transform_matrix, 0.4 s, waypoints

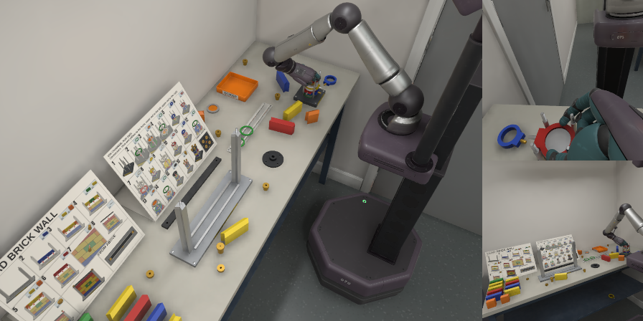R 463 -157 119, -7 -69 -72, -99 12 -2, 23, tips 16 21 124, 15 73 125, 7 45 63, -10 44 56, -22 42 50. Base. Camera -4 1250 1258, 33 -56 -76, -86 -51 0
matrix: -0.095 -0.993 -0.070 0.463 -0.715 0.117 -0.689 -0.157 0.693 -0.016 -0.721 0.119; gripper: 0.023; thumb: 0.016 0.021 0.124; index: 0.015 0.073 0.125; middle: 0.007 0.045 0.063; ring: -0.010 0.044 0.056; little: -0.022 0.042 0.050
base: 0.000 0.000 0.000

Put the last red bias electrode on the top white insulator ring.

matrix: -0.088 -0.993 -0.075 0.464 -0.715 0.116 -0.689 -0.157 0.693 -0.007 -0.721 0.099; gripper: 0.009; thumb: 0.016 0.033 0.122; index: 0.016 0.061 0.123; ring: -0.010 0.044 0.055; little: -0.021 0.042 0.051
